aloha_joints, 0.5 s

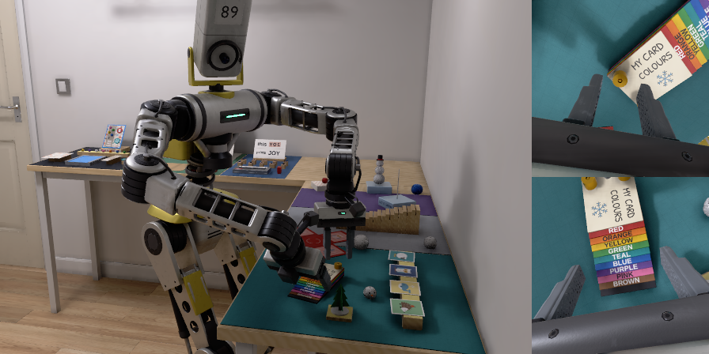R joints 70 46 -87 70 -56 69 -90, 491 -189 38, -12 65 -75, 98 18 0, 86. L joints 85 -4 -100 58 91 -79 -163, 492 -62 60, 1 0 -100, -71 -70 -1, 40. Torso joints 398. Base. Camera 1053 -1014 512, -62 75 -24, 77 63 0
[1.492, -0.078, -1.753, 1.015, 1.590, -1.381, -2.837, 0.36, 1.215, 0.809, -1.513, 1.227, -0.975, 1.204, -1.567, 0.78, 0.398, 0.000, 0.000, 0.000]

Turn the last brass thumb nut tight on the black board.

[1.646, 0.088, -1.686, 1.235, 1.676, -1.494, -2.473, 0.36, 1.352, 0.893, -1.465, 1.238, -0.946, 1.385, -1.518, 0.78, 0.398, 0.000, 0.000, 0.000]
